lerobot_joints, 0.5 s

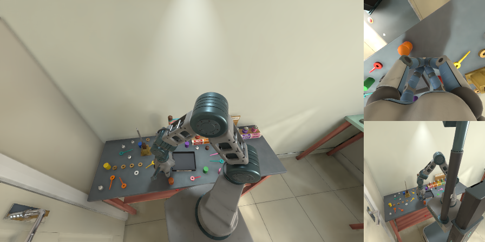R joints 48 -111 28 122 0 30 53, 324 167 52, 0 0 -100, 99 17 0, 2, tips 0 -10 157, 11 0 158, 0 11 157, -10 0 158. Torso joints 578. Base. Camera 18 145 789, 66 -16 -73, -23 -97 0
{"j1.pos": 48.3, "j2.pos": -110.5, "j3.pos": 28.0, "j4.pos": 122.2, "j5.pos": 0.0, "j6.pos": 29.7, "j7.pos": 52.6, "grip.pos": 1, "thumb_x.pos": 0.0, "thumb_y.pos": -10.0, "thumb_z.pos": 157.1, "index_x.pos": 10.6, "index_y.pos": 0.0, "index_z.pos": 158.1, "middle_x.pos": 0.0, "middle_y.pos": 11.4, "middle_z.pos": 157.4, "ring_x.pos": -10.5, "ring_y.pos": 0.0, "ring_z.pos": 158.1, "t1.pos": 577.5, "forward.pos": 0.0, "left.pos": 0.0, "turn_left.pos": 0.0}

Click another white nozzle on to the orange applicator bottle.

{"j1.pos": 57.7, "j2.pos": -101.3, "j3.pos": 15.4, "j4.pos": 129.2, "j5.pos": -0.1, "j6.pos": 35.3, "j7.pos": 28.4, "grip.pos": 0, "thumb_x.pos": 0.0, "thumb_y.pos": 0.7, "thumb_z.pos": 151.2, "index_x.pos": -9.2, "index_y.pos": 0.0, "index_z.pos": 146.4, "middle_x.pos": 0.0, "middle_y.pos": -7.3, "middle_z.pos": 146.8, "ring_x.pos": 9.2, "ring_y.pos": 0.0, "ring_z.pos": 146.5, "t1.pos": 577.5, "forward.pos": 0.0, "left.pos": 0.0, "turn_left.pos": 0.0}
